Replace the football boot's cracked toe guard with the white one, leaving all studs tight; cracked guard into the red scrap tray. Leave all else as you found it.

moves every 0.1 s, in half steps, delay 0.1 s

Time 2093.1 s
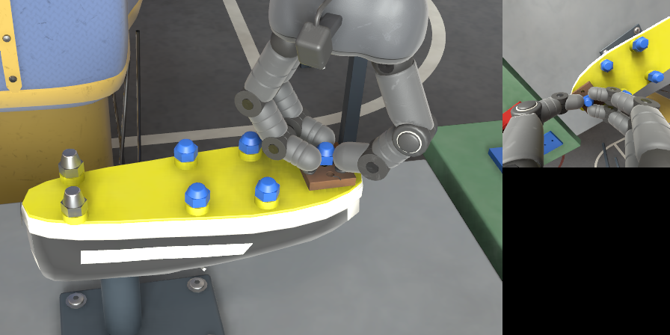C538 R521597381500600500410500545005t500484659i515511661m485512661e417464396

R502500501500498500500t500504498i500498499m500499498
Rt500506497i500496498m500497497
R500498503500498500500t500503498i500497498m500497498
R499498502500498500500t500499500i500499500m500499500
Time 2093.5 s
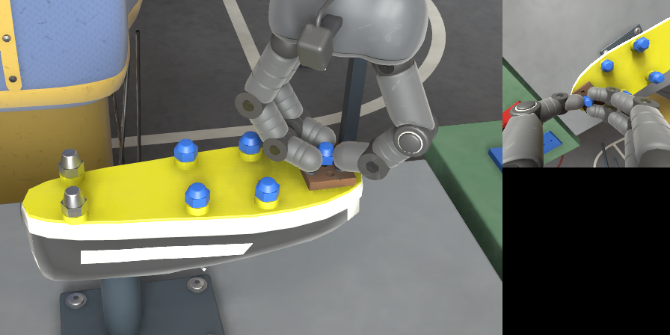C538 R521597381500600500410500543004t500485658i515511660m485512660e417464396

Rt500498501i500502501m500501501
Rt500497501i500503501m500502501
Rt500496500i500505500m500504500
Rt500495500i500505500m500505500
Rt500495500i500507500m500509500
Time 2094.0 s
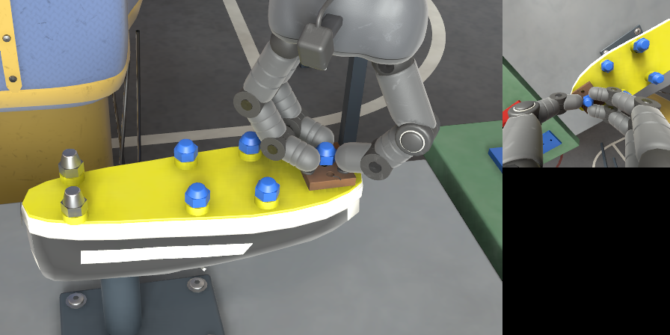C538 R521597381500600500410500543009t500482659i515514661m485513661e417464396

Rt500497500i500505500m500509499
Rt500499500m500508499
Rm500502500
Rm500498500
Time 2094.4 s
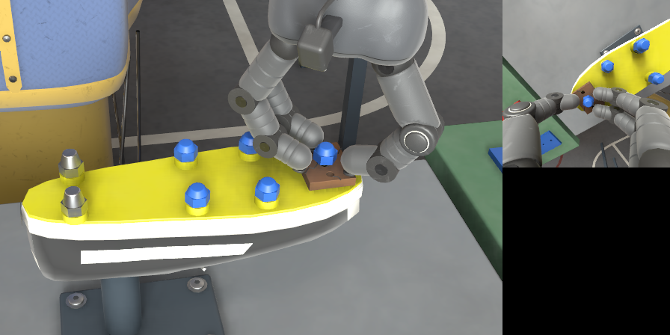C538 R521597380500600500410500543021t500478659i515520660m485523660e417464396

hold
R500496503500502500500
R499496504t500504500i500495500m500496500
R499498504500502500500t500505500m500495500
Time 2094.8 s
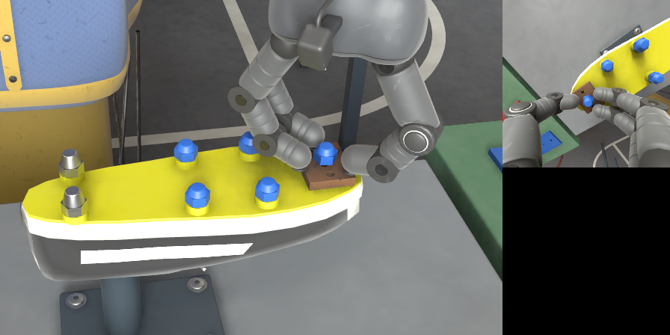C538 R521597381500600500410500544020t500478659i515520660m485521660e417464396

Ri500495500m500495500
Rt500503500i500495500m500495500
Rt500503500i500495500m500495500
Rt500503500i500495500m500495500
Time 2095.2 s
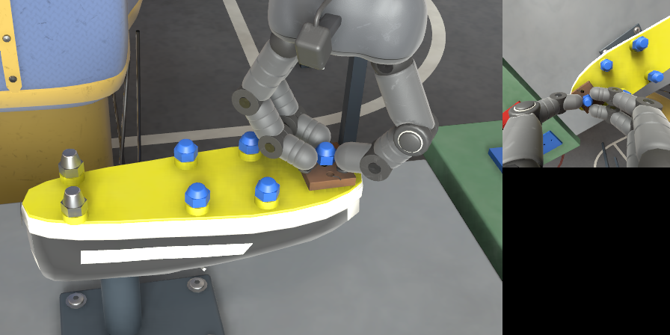C538 R521597381500600500410500544009t500483659i515514660m485515660e417464396

Rt500499500i500498500m500495500
Ri500500499m500495500
Rm500495500
Rt500503499i500497499m500500499
R502498501500498500500t500505498i500496498m500499498
hold
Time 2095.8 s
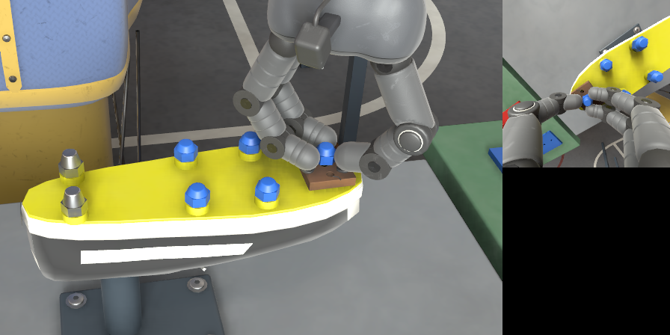C538 R520597381500600500410500544006t500483659i515512660m485510661e416464396

R499498502500498500500t500501499i500500499m500501499
Rt500496500i500505500m500506500
Rt500494500i500509500m500509500
Rt500494500i500509500m500509500
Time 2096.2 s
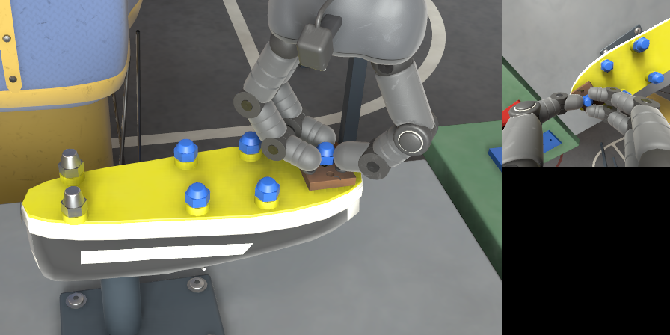C538 R521597381500600500410500543007t500483658i515513660m485512660e416464396

Ri500505500
hold
hold
hold
hold
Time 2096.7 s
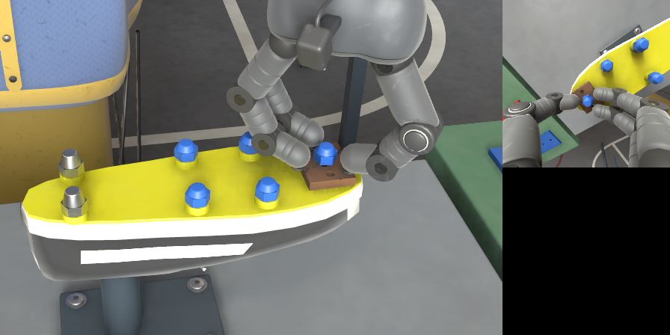C538 R520597381500600500410500543021t500477658i515520660m485521660e416464396

R502498501498502499500
Rt500505500i500496500m500496500
R500498503500502500500t500506500i500495500
Rm500496500
Rt500504500i500495500m500496500
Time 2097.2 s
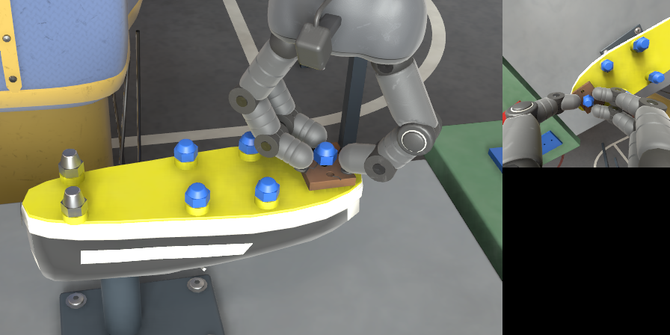C538 R521597381500600500410500544015t500481658i515518660m485518660e416464396

Ri500495500m500496500
Rt500503500i500495500m500496500
Rt500498500i500499500m500496500
Ri500501500m500496501
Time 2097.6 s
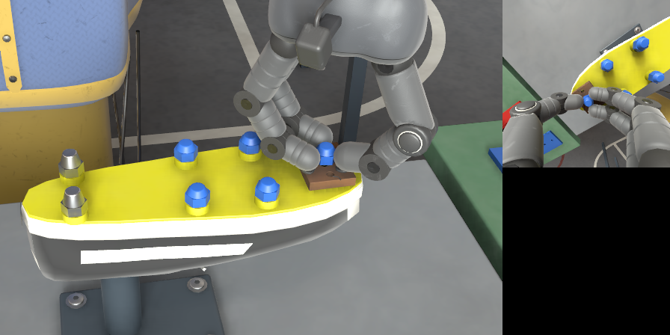C538 R521597381500600500410500544007t500484659i515513660m485513660e416464396

Rm500495501
Rm500495500
R500498500500498500500t500502500i500499500m500499499
Rt500503499i500498499
Rt500501499i500500499m500502498
